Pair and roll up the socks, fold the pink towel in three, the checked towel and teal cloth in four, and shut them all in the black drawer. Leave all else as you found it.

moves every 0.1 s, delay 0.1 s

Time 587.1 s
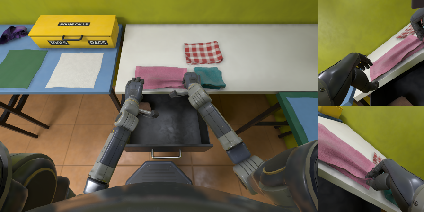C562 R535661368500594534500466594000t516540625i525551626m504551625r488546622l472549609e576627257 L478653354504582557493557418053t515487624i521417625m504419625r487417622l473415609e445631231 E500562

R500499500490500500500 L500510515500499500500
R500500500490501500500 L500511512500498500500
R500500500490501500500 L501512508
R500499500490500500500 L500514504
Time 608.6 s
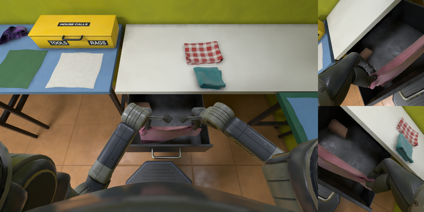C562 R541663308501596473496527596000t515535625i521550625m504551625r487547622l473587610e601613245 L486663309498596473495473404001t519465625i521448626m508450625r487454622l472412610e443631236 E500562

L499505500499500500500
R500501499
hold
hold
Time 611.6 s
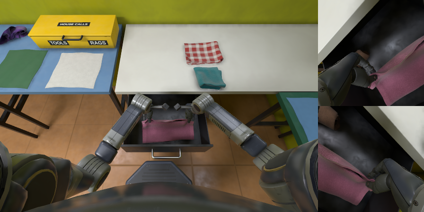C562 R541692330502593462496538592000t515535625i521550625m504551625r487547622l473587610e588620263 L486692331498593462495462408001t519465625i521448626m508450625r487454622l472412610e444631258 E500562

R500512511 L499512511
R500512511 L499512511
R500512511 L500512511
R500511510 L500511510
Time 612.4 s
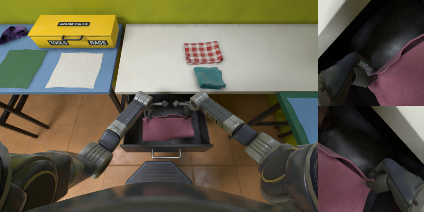C562 R541701338502593462496538592000t515535625i521550625m504551625r487547622l473587610e584620271 L486701339498593462495462407001t519465625i521448626m508450625r487454622l472412610e445629267 E500562

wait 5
Li497522490
Rt504531485i498483492m501493496r500503500l500499500 Lt500469486i498518492m497508496r500497500l501501500
Rt502513494i500500498m500505499r499510501l500494500 Lt498487494i499502498m496495499r499488501l500504501
Rt500494499i500516501m500516500r499518501l500492500 Lt496506499i499486500m498485500r499481501l501511500
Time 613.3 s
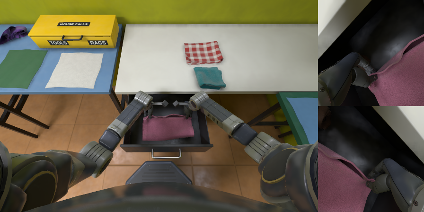C562 R541702339502593463496538593001t515535625i521550625m504551625r487549622l473586610e584620271 L486701339498593463495463407001t519465625i521448626m507449625r488452622l472414610e445629267 E500562

Rt500487500i499519501m500513500r499519500l500492500 Lt496513500i500482500m498480501r498480500l502512500
Rt500484501i499519499m500517500r500511499l500495500 Lt496517501i500482499m499483500r500489500l500508498
Rt500490501i500510499m500509501l500497500 Lt499510501i500491499m499492500r501495499l499501499
Rt500497500i500503499m500504500r501505500 Lt500503500i500498499r501496500l500500499
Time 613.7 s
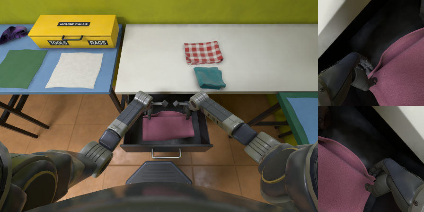C562 R541702338502593462496538593033t515523624i521571626m504570625r487567622l472576610e584620271 L486701339498593463495462407034t515477624i521429626m504429625r486432622l473427610e445629267 E500562

Ri500499500l500498499 Li500501500m500501500
Rt500501500m500499500 Lt500499500r500497500
hold
Ll500499500
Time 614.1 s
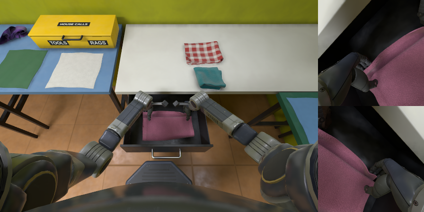C562 R541702338502593462496538593034t515522624i521572625m504571625r487572622l472574609e584620271 L486701339498593463495462407034t515478624i521429625m504429625r487428622l473426609e445629267 E500562

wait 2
R500498500502500500500 L500499500502500500500
R500497502504500500500 L500497501504500500500
R499495503507500500500 L499495502507500500500
R499493503509500500500 L499494504509500499500
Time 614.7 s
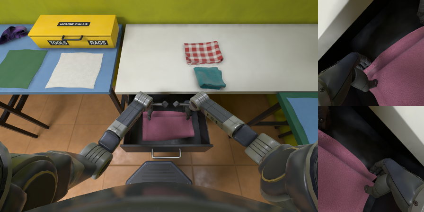C562 R541701339502594466496534594034t515522624i521572625m504571625r487572622l472574609e584620270 L486701340498594466495466406034t515478624i521429625m504429625r487428622l473426609e445630266 E500562

R500492502509500501500e503502488 L500493503509500499500
R500492501508500501500 L500492502508500500500
R500492501507500500500 L499491501507500500500
R499492501506500500500 L499491501506500500500
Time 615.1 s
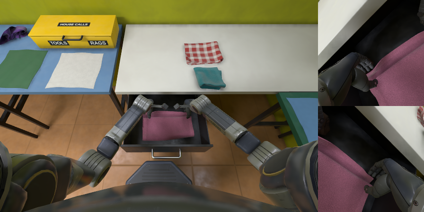C562 R541698341501598479495521598034t515522624i521572625m504571625r487572622l472574609e585622264 L486698342498598479494479402034t515478624i521429625m504429625r487428622l473426609e444631261 E500562

R499491501505500500500 L499491501506500500500
R499490501505500500500 L499490500505500499500
R499490500505500500500 L499490500505500499500
R499491499505500500500 L499491500505500500500
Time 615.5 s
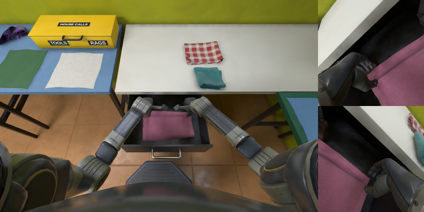C562 R541694342501599488495512599034t515522624i521572625m504571625r487572622l472574609e585623259 L485693343500599488494488401034t515478624i521429625m504429625r487428622l473426609e444632255 E500562

R499493499 L499494499
R499495499502500500500 L499496499502500500500
L499498499
hold
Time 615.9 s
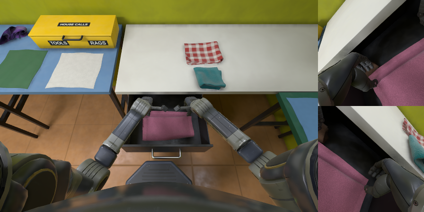C562 R541692343501600491496509600034t515522624i521572625m504571625r487572622l472574609e585623256 L485692343499600491494491401034t515478624i521429625m504429625r487428622l473426609e444632253 E500562

hold
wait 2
R500500497t500498500i500502500m500502500r500502500l500502500 L501501497t500502500i500498500m500498500r500498500l500498500
R499502495 L501502495
R499504494 L502504491
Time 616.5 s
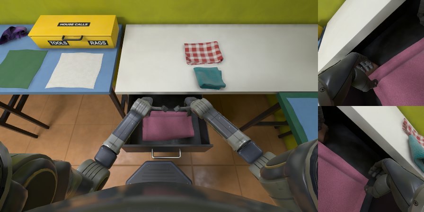C562 R541692342501600491495509600037t515521624i521573625m504573625r487573622l472576609e585624256 L485692342499600491494491401037t515479624i521427625m504427625r487426622l473425609e444632252 E500562

R499506492501500501500 L503506490501500500500
R499507492 L503507490
R500507494501500500500 L502508491501500500500
R500508495 L501508494
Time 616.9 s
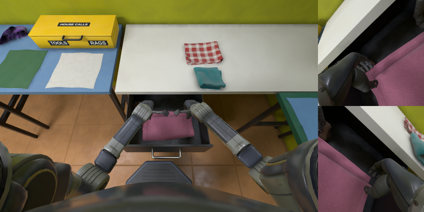C562 R540695339500600492495508600038t515520624i521574625m504573625r487574622l472576609e584624253 L487695339499600492494492400038t515480624i521427625m504427625r487426622l473424609e444632250 E500562

R499509496 L500509496
R499510497 L500510497
R500510497 L500510497
R500509498 L500509499
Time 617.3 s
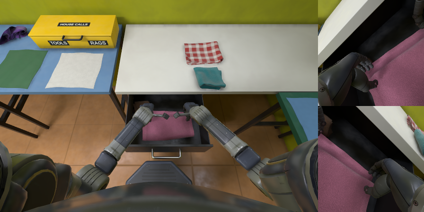C562 R540699338500600492495508600038t515520624i521574625m504573625r487574622l472576609e583625252 L487699337499600493494493400038t515480624i521427625m504427625r487426622l473424609e444632249 E500562

R500508499 L500508499
R500506499 L500506499
R500504499 L499504499
hold
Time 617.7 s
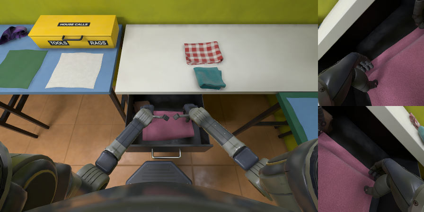C562 R540703338500600492495508600038t515520624i521574625m504573625r487574622l472576609e582626252 L487703337499600493494493400038t515480624i521427625m504427625r487426622l473424609e444632249 E500562

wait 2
L500500499
R500500499
R500501499 L500501500
R500502499 L500502500
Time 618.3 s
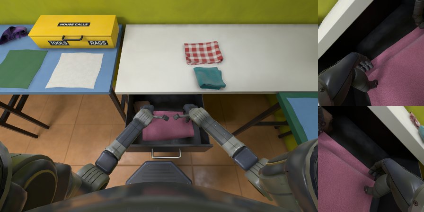C562 R540703338500600492495508600038t515520624i521574625m504573625r487574622l472576609e582626252 L487703337499600493494493400038t515480624i521427625m504427625r487426622l473424609e444632249 E500562

hold
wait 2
R499500499 L499500499
R499502500 L499501499
hold
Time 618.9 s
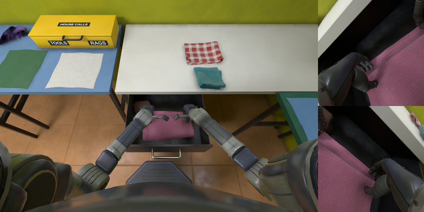C562 R540704338500600492495508600038t515520624i521574625m504573625r487574622l472576609e581626252 L487704337499600493494493400038t515480624i521427625m504427625r487426622l473424609e444632250 E500562

R500500499501500500500 L500500500
L500500500
hold
hold
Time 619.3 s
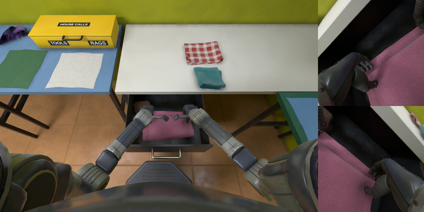C562 R540704338500600493495507600038t515520624i521574625m504573625r487574622l472576609e581626252 L487704337499600493494493400038t515480624i521427625m504427625r487426622l473424609e444632250 E500562

R500501499 L500501499
R500502499t501501500e502499504 L500502499
Re502499504
hold
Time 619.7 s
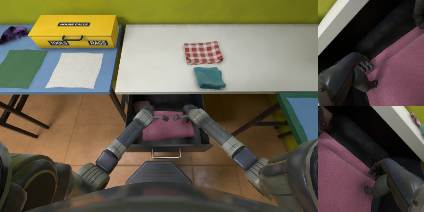C562 R540705338500600493495507600038t515520624i521574625m504573625r487574622l472576609e582626252 L487705337499600493494493400038t515480624i521427625m504427625r487426622l473424609e444632250 E500562

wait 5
R500501498499500500500t500505500i500496500m500495500r500494500l500494500 L499500498t500494500i500505500m500505500r500505500l500504500
R500501497 L500500497499500500500
R499500497499500500500i500496500m500495500r500494500l500494500 L500500497i500505500m500505500r500505500l500504500
R499500497499500500500t500504500i500496500m500495500r500494500l501495500 L500500497499500500500t500495500i500505500m500505500r500505500l500505500
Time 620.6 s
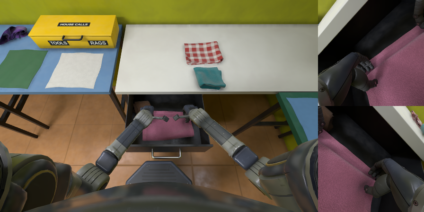C562 R541705337500600492495508600031t515523624i521570625m504569625r487568622l472571609e582625253 L487705336499600492494492401029t515475625i521431625m504431625r487430622l473428609e444632250 E500562

R500500497498500500500t500504500i500496500m500495500r500494500l501495500 L499500497498500500500t500495500i500505500m500505500r500505500l500505500
R500500496t500504500i500496500m500495500r500494500l500495500 L500500497t500495500i500505500m500506500r500506500l500505500
R500500496499500500500t500504500i500495500m500495500r500494499l500495500 L500499497499500500500t500495500i500505500m500506500r500506500l500505500
R500501496499500500500t500504500i500495500m500495500r500494499l500495500 L500500496498500500500t500495500i500505500m500506500r500506500l500505500
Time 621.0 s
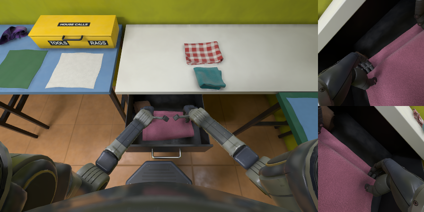C562 R540705336500599489495511599021t515528624i521565625m504563626r487561622l472564609e583625253 L487705335499599490494489401018t515471625i521437625m504438626r487437622l472434609e444632250 E500562

R500501497498500500500t500504500i500495500m500494500r500494500l500495500 L499500497t500495500i500505500m500506500r500506500l500505500
R500500497t500504500i500495500m500494499r500495500l500495500 L499500497499500500500t500495500i500506500m500506500r500506500l500506500
R500500496499500499500t500505500i500495500m500493499r500495500l500495500 L500500497498500500500t500494499i500506499m500506499r500506500l500506500
R500500496498500499500t500505500i500494500m500493499r500495500l500495500 L500500496t500493499i500507499m500507499r500506500l500506500
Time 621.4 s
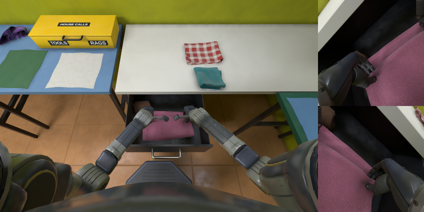C562 R540704335500599487495513599013t515531625i521559626m504558626r487554622l472558609e583625253 L487705334499599487494487401008t515466625i521442626m504444626r487445622l472441609e444632250 E500562

R500501496498501500500t500506500i500494500m500493499r500495500l500495500 L500500496498500500500t500493499i500506499m500507499r500506500l500506500
R500501497t499506500i500493500m500493499r500495500l500495500 L499500497t500498499i500506499m500506499r500506499l500506500
R500501497499500500500t499502499i500492499m500492499l500495500 L499500498i500507499m500506499l501506500
Ri500491498m500497499
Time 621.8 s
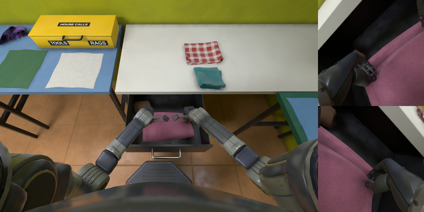C562 R540704334501599485496515599007t516533626i521555627m504554627r487548622l472552609e583625253 L487705333499599485494485401005t515467625i521446626m503449626r487452622l472448610e444632250 E500562

Rt500520494i499489496m501493496 Li500507498
Rt502534487i498485493m501491494 Lt501482495i499508497m501505497
Rt504543480i498480490m501488493 Lt503469488i498513494m501508495
Lt505460481i497518490m502511493
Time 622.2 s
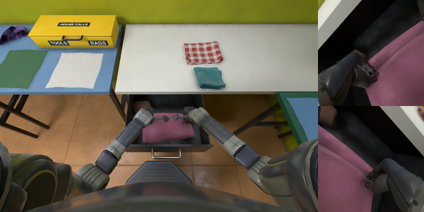C562 R540704333501599484495516599003t515534625i519552626m504552626r487547622l472549609e583625253 L487705333499599485494485401002t515468625i522449626m503451626r487453621l473451610e444632250 E500562

Lm502511494
Rt504539481 Li498519491
Ri499478490 Li497520491
Lt505463482
Lt505462482i498521490m503511494
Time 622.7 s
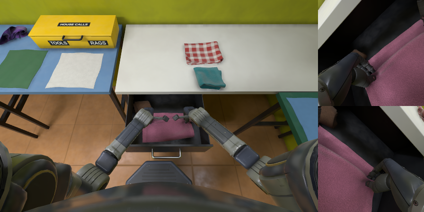C562 R540704333501599484495516599002t516535625i521553626m503552626r487547622l472549609e583625254 L487705333499599485494485401000t515465625i521448626m502451626r487453621l473451610e444632250 E500562

Lm503512494
R501500500
R501498499 L500497499
R501495499 L500494499499500500500
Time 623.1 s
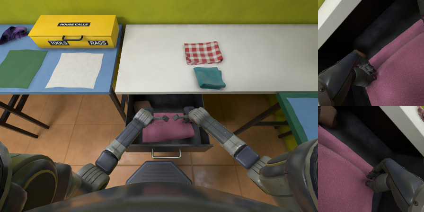C562 R540704333501599484495516599002t516536625i521553626m503552626r487547622l472549609e583625253 L487704333499599485494485401000t516465625i522448626m505450627r487453621l473451610e444632250 E500562

R500491498499500500500 L500490498t504462481
R500488497 L500487498499500500500
R500487496499500500500 L499487496
R500488496499500500500 L500488495499500500500
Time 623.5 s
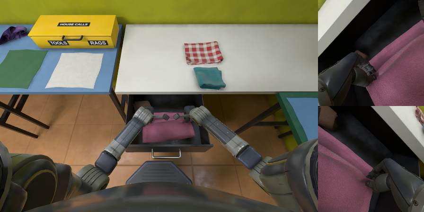C562 R540700332501599483495517598002t516536625i521553626m503552626r487547622l472549609e585624252 L487699331499599483494483402000t516465625i522448626m505450627r487453621l473451610e444632248 E500562

R499488495498500500500 L500488494498500500500
R499488494 L500488494
R500489493499500499500 L500489493499500500500
R500489492499500499500 L500489492499500500500
